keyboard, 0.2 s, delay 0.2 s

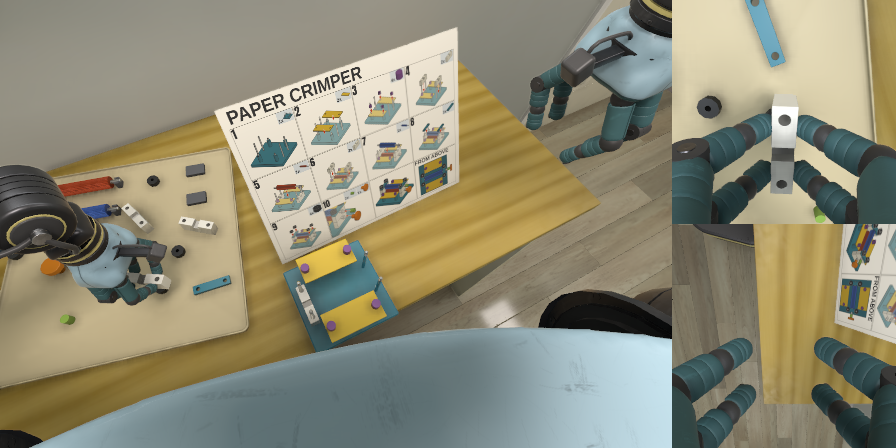R 274 297 276, 1 100 0, -45 0 89, 40, tips 19 -28 131, 19 28 131, -19 28 131, -19 -28 132. L -310 505 157, 0 100 -1, -3 -1 -100, 10, tips 18 13 130, 19 -13 131, -19 -14 131, -19 12 131. Base. Head -13 63. Camera 603, 0 89 45, 100 0 0

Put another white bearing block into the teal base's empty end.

R> x1 L> d47 r8 w1 e8 x10
